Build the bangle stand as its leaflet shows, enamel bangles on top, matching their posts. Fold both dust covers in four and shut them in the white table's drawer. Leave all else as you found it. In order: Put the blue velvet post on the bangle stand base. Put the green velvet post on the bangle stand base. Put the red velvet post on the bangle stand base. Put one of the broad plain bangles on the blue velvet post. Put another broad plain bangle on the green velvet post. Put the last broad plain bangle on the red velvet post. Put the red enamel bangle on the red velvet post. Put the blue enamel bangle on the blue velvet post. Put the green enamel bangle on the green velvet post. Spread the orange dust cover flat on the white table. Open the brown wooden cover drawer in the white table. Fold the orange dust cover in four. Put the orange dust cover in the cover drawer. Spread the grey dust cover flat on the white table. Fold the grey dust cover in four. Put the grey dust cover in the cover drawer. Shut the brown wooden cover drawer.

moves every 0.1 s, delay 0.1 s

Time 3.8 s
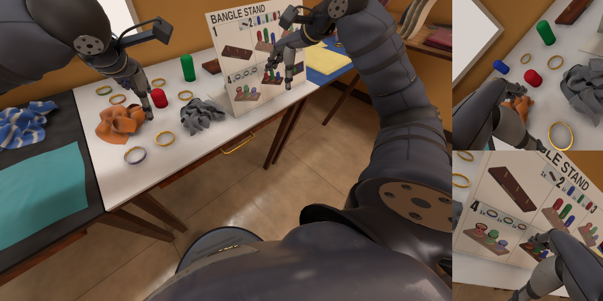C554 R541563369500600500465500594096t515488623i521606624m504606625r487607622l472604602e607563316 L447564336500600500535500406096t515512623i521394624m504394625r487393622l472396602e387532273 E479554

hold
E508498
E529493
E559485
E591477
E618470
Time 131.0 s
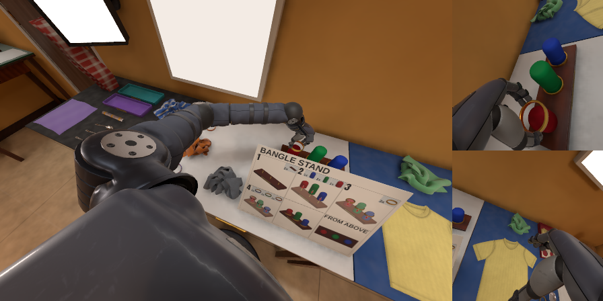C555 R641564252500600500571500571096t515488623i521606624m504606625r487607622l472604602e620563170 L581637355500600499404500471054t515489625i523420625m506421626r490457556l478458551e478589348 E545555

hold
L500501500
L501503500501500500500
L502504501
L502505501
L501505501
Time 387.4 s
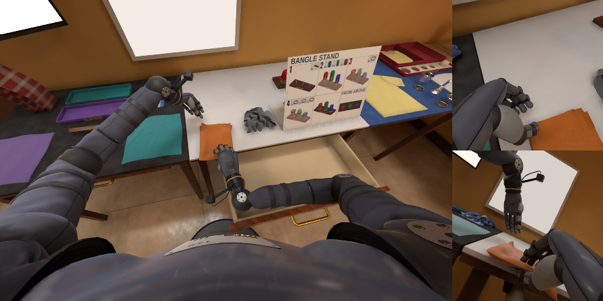C558 R490638331464562570491423564007t516534624i521555626m504558625r487559622l472560610e589612285 L471624378552584484510476403025t515473624i521433625m504433625r487433621l473430609e403591295 E497558

Rt499505500i500495500m500495500r500494500l500494500
Rt500505500i500495500m500495500r500494500l500494500
Rt500506500i500494499m500495500r500494500l501494500
Rt500507499m500494499r500494500l501495500
Rt500504499m500494499
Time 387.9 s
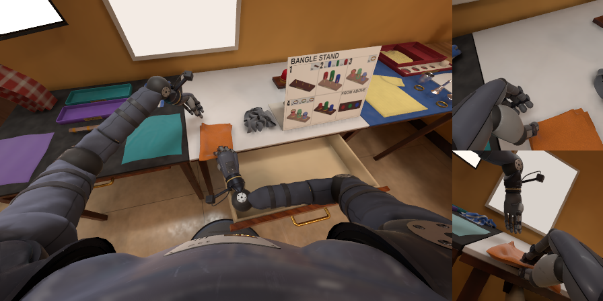C558 R490638331464562570491423564001t515536626i522551626m504553626r487551622l472552610e589612285 L471624378552584484510476403025t515473624i521433625m504433625r487433621l473430609e403591295 E497558

Rt502521493i498489496m501494497
Rt504537483i497481491m501491494
Rt507549473i497475487m501487492r501498499
hold
Rt506547473r502492496
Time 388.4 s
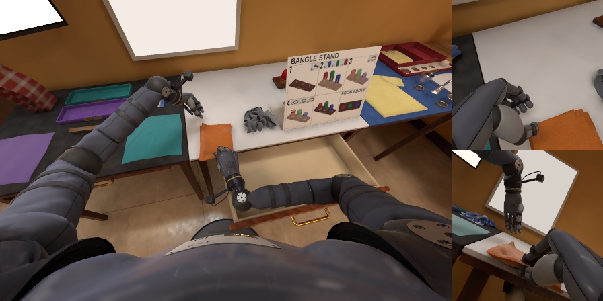C558 R490638332464562570491423564000t516537626i521550626m507552626r487549623l473549610e589612285 L471624378552584484510476403025t515473624i521433625m504433625r487433621l473430609e403591295 E497558

hold
Rm496487493
hold
hold
hold
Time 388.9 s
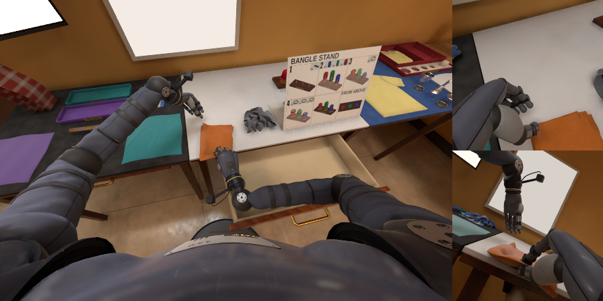C558 R490638331464562570491423564000t516537626i521551626m509551626r488546621l473549610e589612285 L471624378552584484510476403025t515473624i521433625m504433625r487433621l473430609e403591295 E497558

hold
hold
hold
hold
hold
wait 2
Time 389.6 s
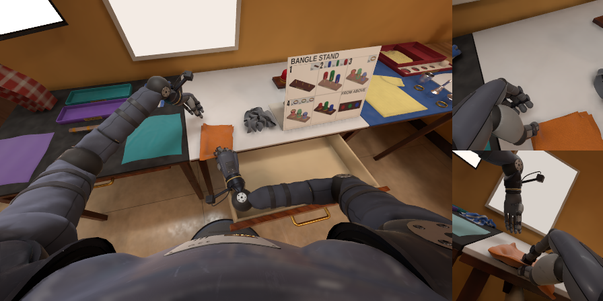C558 R490638332464562570491423564000t517537626i521551626m509551626r488545621l473549610e589612285 L471624378552584484510476403025t515473624i521433625m504433625r487433621l473430609e403591295 E497558

hold
hold
hold
hold
hold
